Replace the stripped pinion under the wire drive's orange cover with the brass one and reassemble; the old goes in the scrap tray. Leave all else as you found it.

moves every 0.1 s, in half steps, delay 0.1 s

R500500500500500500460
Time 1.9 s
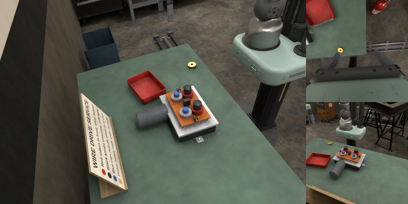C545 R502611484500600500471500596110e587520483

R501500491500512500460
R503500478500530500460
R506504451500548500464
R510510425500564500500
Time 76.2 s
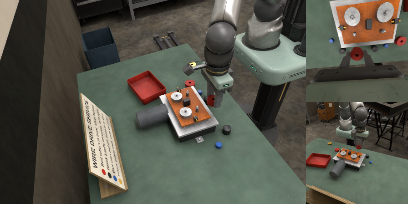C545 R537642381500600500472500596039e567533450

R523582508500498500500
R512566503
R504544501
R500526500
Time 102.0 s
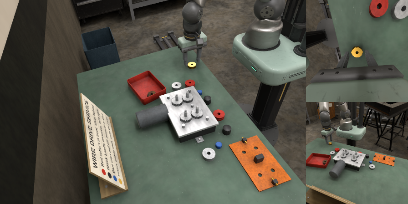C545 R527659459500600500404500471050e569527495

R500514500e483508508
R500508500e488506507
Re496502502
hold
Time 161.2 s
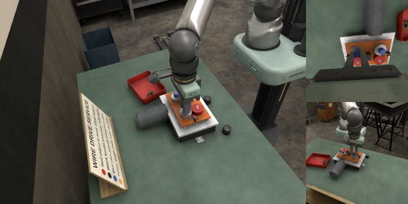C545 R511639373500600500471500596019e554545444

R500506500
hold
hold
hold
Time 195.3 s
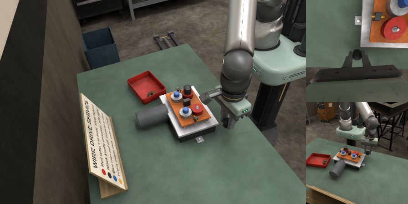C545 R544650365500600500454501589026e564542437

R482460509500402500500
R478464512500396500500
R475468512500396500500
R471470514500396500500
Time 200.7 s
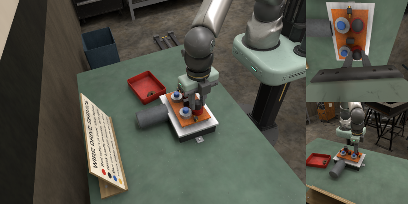C545 R521639376500600500592500539026e568538441

R500504500500500500508
R500502500500492500500
R500498500500450500500
R500498500500406500500
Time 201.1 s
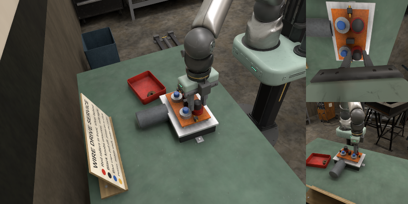C545 R521639376500600500591500541034e568538441

R500500500500386500500
R500500500500384500500e470506523
R500500500500384500500
R500500500500384500500
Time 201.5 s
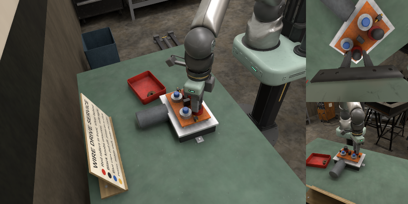C545 R521639376500600500535500594034e563539445

R503500499500382500500
R500500500500382500500
R499500502500384500500
R500500500500384500500
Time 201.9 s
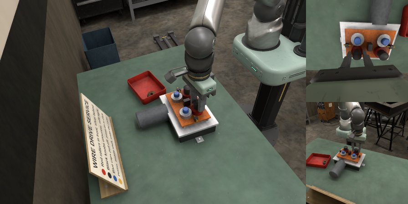C545 R521639376500600500449500586034e558540449

R500500500500384500500e467516521
R500500500500384500500
R500500500500382500500
R501500498500382500500
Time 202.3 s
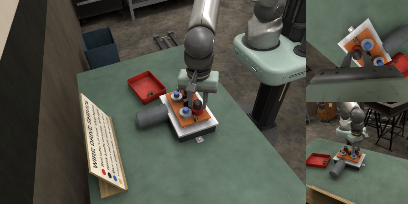C545 R521639376500600500401500515034e551543454

R500500500500382500500
R500500500500384500500e465526520
R500500500500384500500
R498500499500384500500
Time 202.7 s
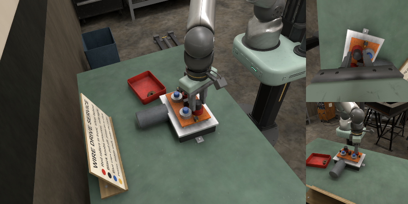C545 R521639376500600500426500432034e544548458

R500500500500384500500
R500500500500382500500e466530518
R500502500499382502500
R500502500499392502466
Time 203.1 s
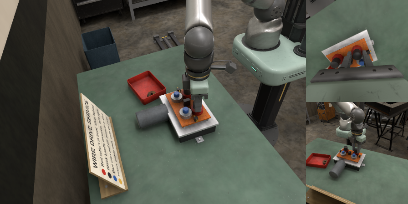C545 R521639376500600500506500400034e537554461

R502500501500434500500
R500500500500476500500
hold
R500500500500508500500
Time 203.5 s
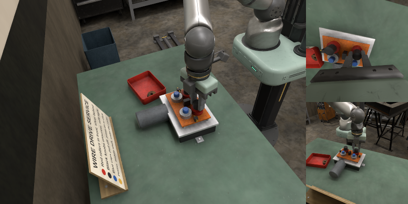C545 R521639376500600500556500417026e533558463

R500500500501550498500
R500500500501594498500e521478490
R499500502500614500500
R499500502500618500500
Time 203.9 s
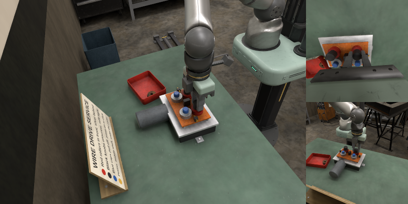C545 R521639376500600500522500402026e536555462

R499500502500618500500e530474484
R499500502500618500500
R499500502500618500500
R499500502500616500500
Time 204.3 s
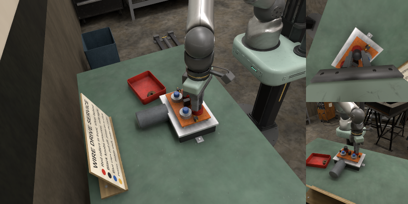C545 R521639376500600500438500422026e543549458

R499500502501616498500
R499500502501618498500e527482482
R499500502500618500500
R501500503500618500500
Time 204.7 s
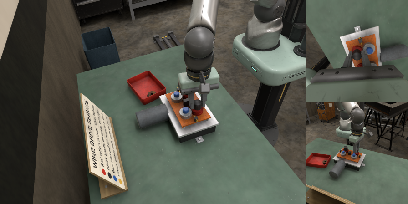C545 R521639376500600500400500499026e550544454

R501500503501618498500
R501500503501618498500
R501500503500616500500e523492484
R502500501500616500500
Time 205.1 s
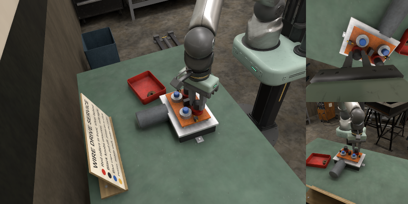C545 R521639376500600500436500577026e557541449

R502500501501618498500
R502500501500618500500
R502500501500618500500
R502500501498616499500
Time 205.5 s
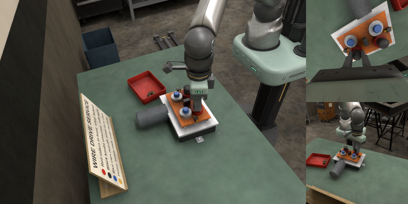C545 R521639376500600500520500598026e562539445

R500500500500616500500
R500500500500610500500
R500500500500568500500
hold
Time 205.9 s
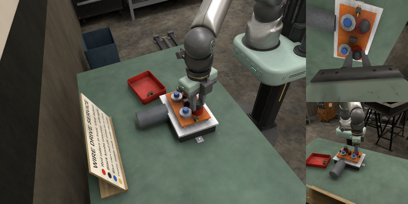C545 R521639376500600500588500548026e568538441

R500500500500504500500
hold
hold
R500500500500498500510
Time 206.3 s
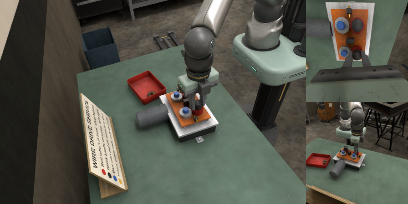C545 R521639376500600500592500538026e568538441

R500500500500498500508
hold
hold
R500500500500492500500
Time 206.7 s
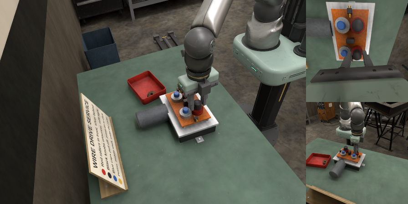C545 R521639376500600500592500539034e568538441

R500500500500452500500e484500513
R500500500500408500500
R499500502500386500500
R500500500500382500500
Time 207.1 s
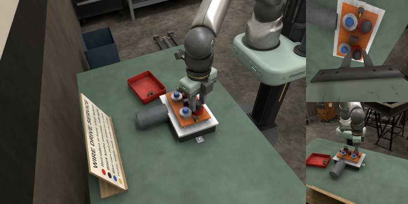C545 R521639376500600500572500569034e565538443

R500500500500382500500
R500500500500384500500
R500500500500384500500
R500500500500384500500e468512522
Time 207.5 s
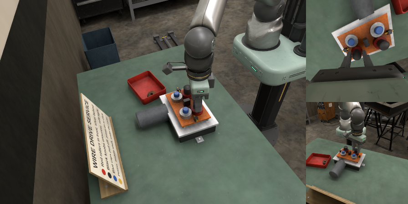C545 R521639376500600500491500600034e561539447

R500500500500384500500
R500500500500382500500
R500500500500382500500
R500500500500382500500
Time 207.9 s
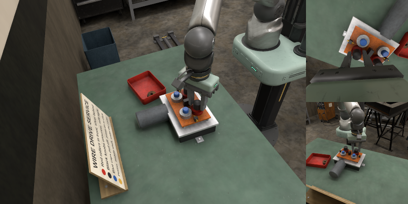C545 R521639376500600500417500556034e554542451

R500502500500384500500
R500500500500384500500e467520521
R500500500500384500500
R500500500500382500500
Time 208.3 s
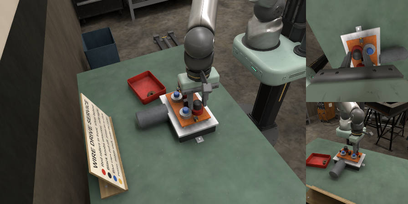C545 R521639376500600500404500471034e547546455

R500502500500382500500
R500502500500384500500e465528520
R500500500499384502500
R500500500500382500500
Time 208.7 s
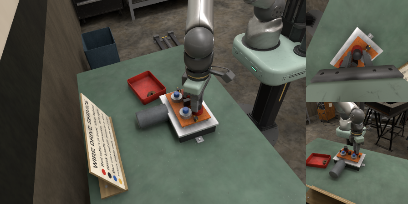C545 R521639376500600500463500407034e540551459

R500500500500382500500
R500502500500392500466e470534516
R502500501500434500500
R500500500500476500500
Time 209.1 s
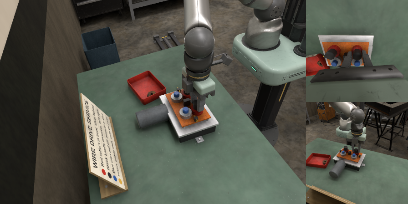C545 R521639376500600500547500412026e534558463

hold
R500500500500510500500
R500500500500550500500
R500500500500594500500
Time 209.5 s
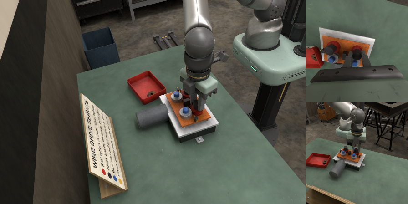C545 R521639376500600500554500416026e533558463

R500500500500614500500
R500500500500616500500e529472486
R500500500500618500500
R500500500500618500500
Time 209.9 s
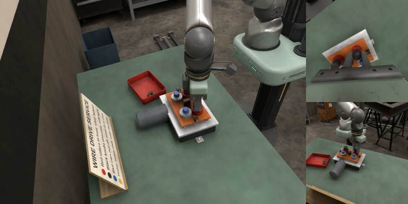C545 R521639376500600500478500402026e539552460

R500500500500618500500
R500500500500616500500
R500500500500616500500e528480483
R500500500500618500500
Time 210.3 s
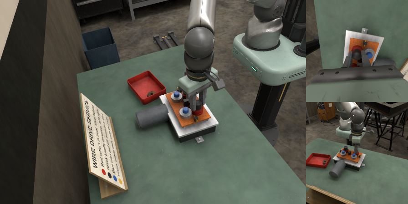C545 R521639376500600500410500456026e547546456

R500500500500618500500
R500500500500616500500
R500500500500616500500
R500500500500618500500e524490485
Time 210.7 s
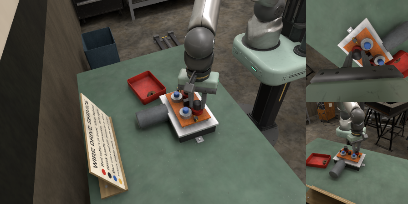C545 R521639376500600500409500542026e553542452

R500500500500618500500
R500500500500618500500
R500500500500618500500
R500500500500616500500
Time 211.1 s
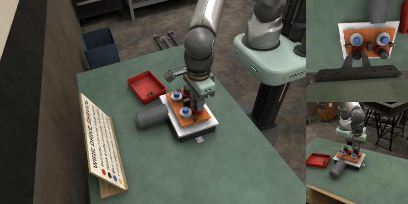C545 R521639376500600500476500597026e559540448

R500500500500616500500
R500500500500616500500
R500500500500616500500
R500500500500610500500
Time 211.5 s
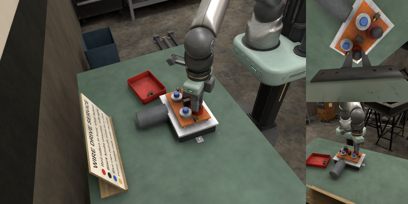C545 R521639376500600500560500580026e565539443

R500500500500568500500
R500500500500524500500
hold
hold
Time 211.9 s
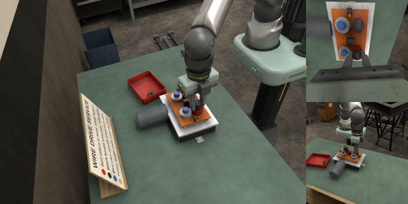C545 R521639376500600500592500539026e568538440

R500500500500498500510
R500500500500500500508
hold
hold
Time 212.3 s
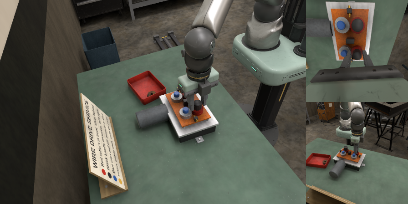C545 R521639376500600500592500539034e568538440

R500500500500490500500e493500507
R500500500500450500500e484500513
R499502502500406500500
R500500500500386500500
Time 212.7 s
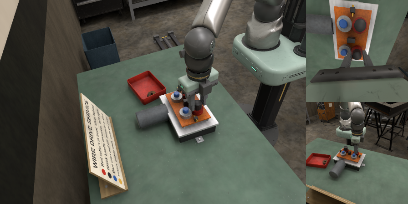C545 R521639376500600500585500553034e567538442

R500500500500384500500
R500500500500384500500
R500500500500384500500
R500500500500384500500e470510523
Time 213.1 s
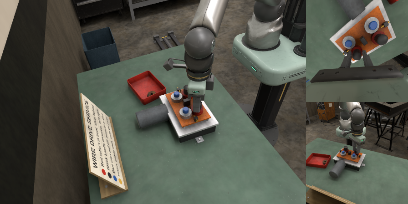C545 R521639376500600500514500599034e562539446

R499500502500382500500
R499500502500382500500
R501500498500384500500
R501502498500384500500
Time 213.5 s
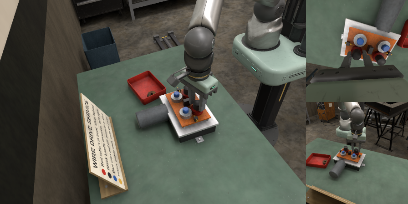C545 R521639376500600500431500573034e556541450

R500500500500382500500
R502500501500382500500e466520523
R500500500500384500500
R499502502500384500500
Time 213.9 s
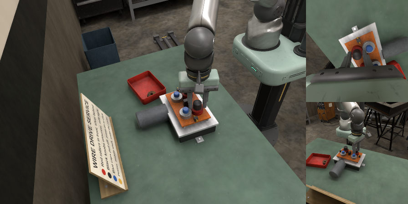C545 R521639376500600499400500492034e549545455

R500500500500382500500
R500500500500382500500
R500500500500384500500e466528518
R500500500499384502500
